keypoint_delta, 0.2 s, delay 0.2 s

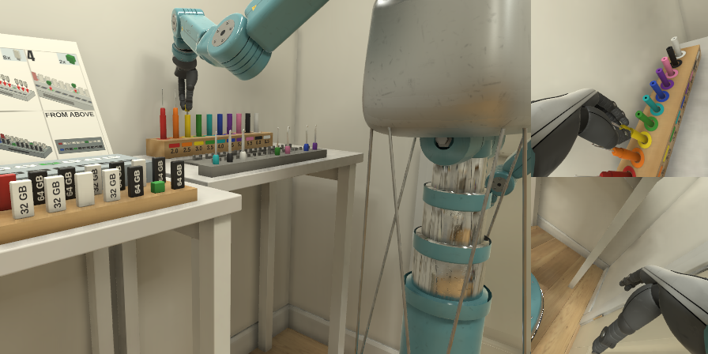R 533 392 1109, 0 100 1, -61 -1 79, 96, tips 15 -12 123, 21 106 124, 4 106 125. L -210 29 1130, -1 100 2, 36 2 -93, 5, tips 15 -37 124, 24 -57 125, 6 -57 125. Base. Camera 962, 0 19 98, 100 -2 0

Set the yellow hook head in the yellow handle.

Rt500500500i500500500 L500507500502500496498500504t500501500i500499500m500499500 B500500500
